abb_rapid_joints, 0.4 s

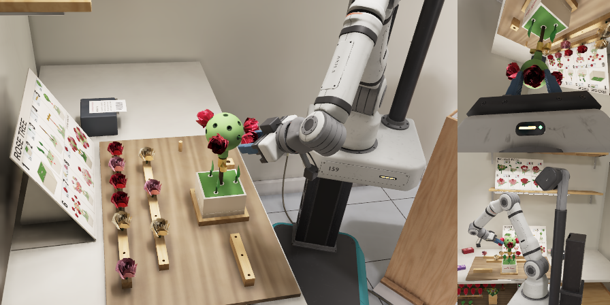R joints 16 25 107 -49 84 -61, 420 -276 264, -55 -62 -56, 82 -51 -26, 44. Torso joints 487. Base. Camera 1344 -227 870, -82 -9 -57, -16 98 8
MoveAbsJ [16.0,24.5,107.1,-48.8,84.4,-60.6], vmax, fine, tool0;
g_MoveTo 44.0;
Set_torso [487.2];
Set_base [0.0,0.0,0.0];

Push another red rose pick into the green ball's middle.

MoveAbsJ [18.8,24.7,106.3,-48.3,83.7,-61.8], vmax, fine, tool0;
g_MoveTo 42.3;
